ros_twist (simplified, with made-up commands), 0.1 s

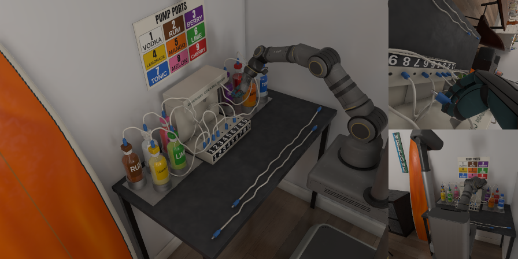R 633 0 236, 74 9 -67, -42 84 -35, 8, tips 13 28 104, 19 49 106, 6 46 105. Base. Camera -150 1048 1072, 56 -55 -62, -75 -65 -11

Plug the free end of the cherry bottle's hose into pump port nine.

twist: {linear: {x: 0.014, y: -0.074, z: -0.169}, angular: {x: 0.77, y: -0.46, z: 0.04}}
gripper: {position: 0.000}
thumb: {thumb_x: -0.003, thumb_y: -0.037, thumb_z: 0.021}
index: {index_x: 0.004, index_y: 0.009, index_z: 0.003}
middle: {middle_x: 0.004, middle_y: 0.012, middle_z: 0.014}
cmd_vel: {linear: {x: 0.000, y: 0.000}, angular: {z: 0.00}}
